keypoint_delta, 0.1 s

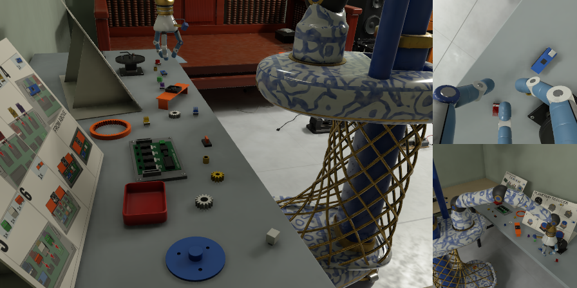R -177 371 1433, 2 100 0, -90 2 -44, 33, tips 0 -24 146, 21 12 147, -21 12 147. Base. Camera 427, 1 46 89, 100 -3 0

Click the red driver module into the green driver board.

R505497497493502511485499507i500500500m500500500 B500500500
